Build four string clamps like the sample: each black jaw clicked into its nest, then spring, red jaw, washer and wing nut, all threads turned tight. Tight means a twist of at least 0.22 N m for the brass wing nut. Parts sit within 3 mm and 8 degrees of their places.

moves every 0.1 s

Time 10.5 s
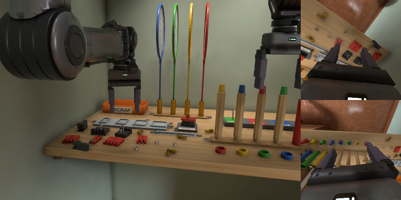C513 R582526391500600500400500495094e653444393 L482551421500600500402500481066e464501332

R490499507503497503500
R483499512504496504500e495509501
R476498516506495506500e493513500
R469496520507493507500e492517501
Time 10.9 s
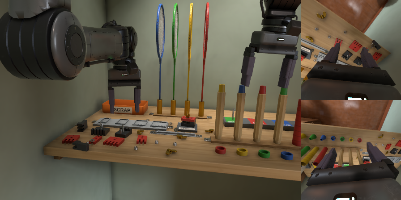C513 R575526396494600506401494489094e651447394 L482551421500600500402500481066e464501332

R465493524509492508500e490519500
R461490528511492509500e489521499
R459487531512493510500e488523497
R458484533513494510500e487527495
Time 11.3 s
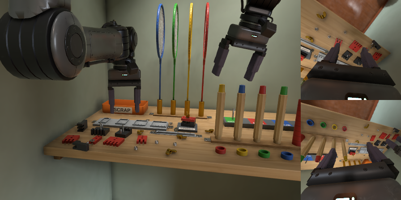C513 R555520410477595522405483474094e645457394 L482551421500600500402500481066e464501332

R460480536515496510500e485528491
R465477538515498509500e485529488
R472476540515500508500e484530485
R481476542514502507500e484531481
